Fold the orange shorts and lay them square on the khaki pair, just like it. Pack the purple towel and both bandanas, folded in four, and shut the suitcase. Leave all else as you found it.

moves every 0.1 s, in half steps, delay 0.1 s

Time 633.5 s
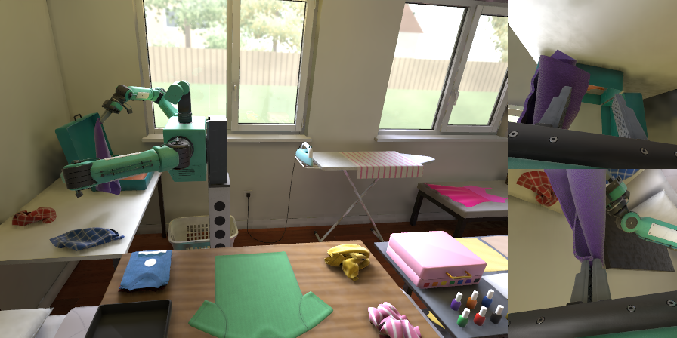C521 R292588627459567438583500445002e337566750 L278672600488564576401500485054e342608490

L503496495500502500505
L499484467504506501500
L495470438506512501504e529522470
L493462421508514500500e534520467
L493462421508514500504e534514469
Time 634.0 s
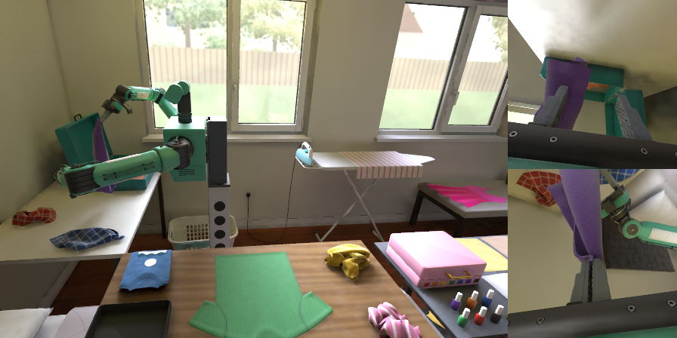C521 R292588627459567438583500445002e337566750 L278669593491563577401500489063e345610486

Re500498498 L495464423508514500500e528512475
L495462423508516500505e523510480
L493460423508516500500e518504485
L495464423508514500504
L493462423508514500500
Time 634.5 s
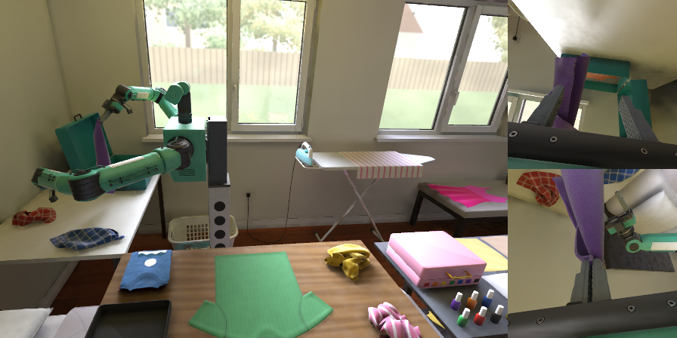C521 R292588627459567438583500445002e338565750 L275658570503556583400501504076e353612480

L496466427506514499500e509522496
L498478454504508501500
hold
L502498500
hold
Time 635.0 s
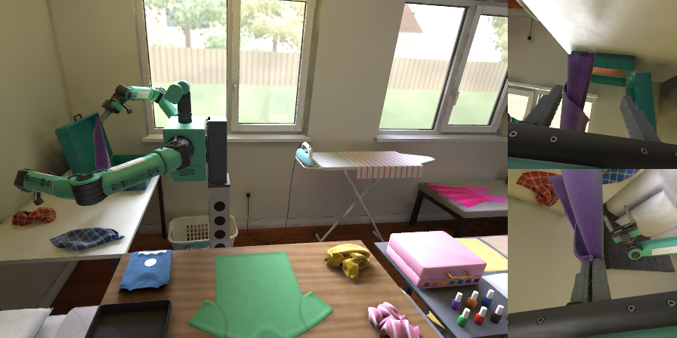C521 R292588627459567438583500445002e338565750 L274653558509553585401500511076e356615478

hold
hold
hold
hold
hold
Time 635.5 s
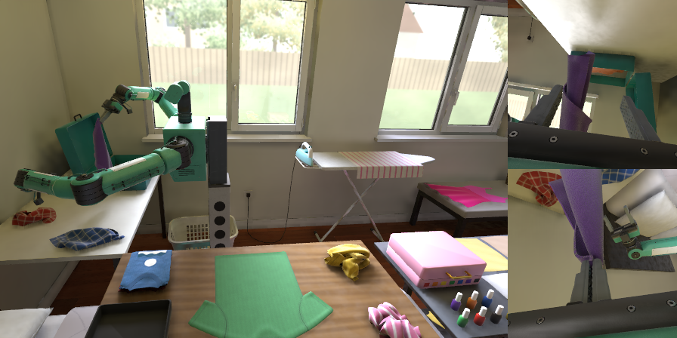C521 R292588627459567438583500445002e338565750 L274653558509553584401500511076e356615478

hold
hold
hold
hold
hold
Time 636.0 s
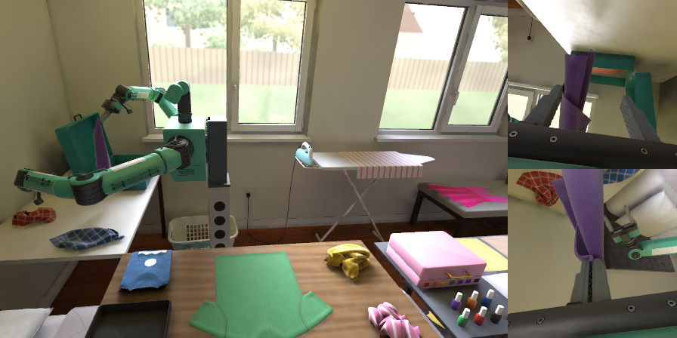C521 R292588627459567438583500445002e338565750 L274653558509553584401500511076e356615478

hold
hold
hold
hold
hold
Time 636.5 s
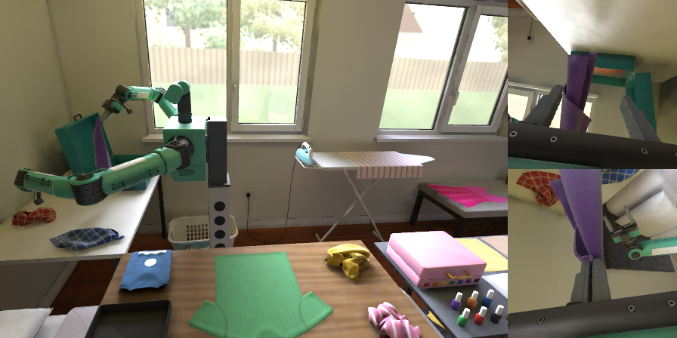C521 R292588627459567438583500445002e338565750 L274653558509553584401500511076e356615478

hold
R500504500506510489500 L511494505500498500500
R496508501513522480500 L519490508502494500497
R496508499515526477500 L523488509502492500500
R498508498516526475500 L523490509502490500500
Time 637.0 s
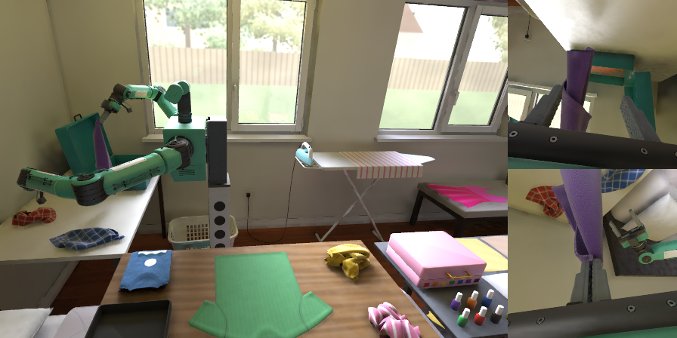C521 R291589627460573444579496438002e336562747 L276652559507552585400500509076e357615476

R500508500516528475500 L523490509502490500500
R498508502516528475500 L522490511502492500500
R497508503516528475500e488464452 L522490511502492500500
R498508502516528475500 L522488511504492501496
R500506500515528477500 L523488509504492501500
